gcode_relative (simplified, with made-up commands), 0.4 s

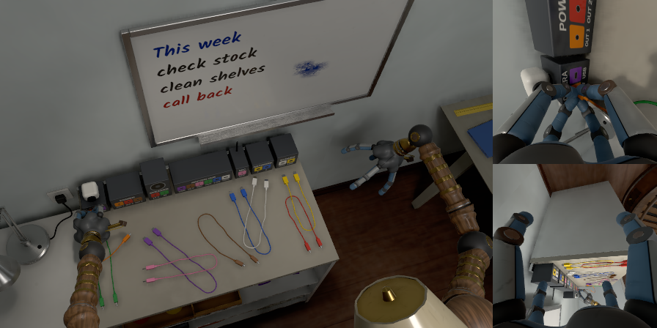R 744 -403 94, 9 49 -87, -59 73 35, 195, tips 0 -110 179, 109 0 179, 0 109 179, -109 0 179. L 872 644 57, 78 4 -62, -41 -72 -56, 3, tips 0 17 177, 8 4 172, -3 -6 171, -18 -3 177. Base. Camera 66 357 1755, 44 -17 -88, -29 -96 4

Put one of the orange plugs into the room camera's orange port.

T2 G91 G1 X-2.7 Y-0.3 Z6.6 A0.0 B0.0 C0.0 S9.1
T2 M100 (thumb) 0.0 8.1 1.7
T2 M100 (index) 7.0 1.3 2.5
T2 M100 (middle) -1.2 -6.7 2.6
T2 M100 (ring) -9.5 -2.7 3.0
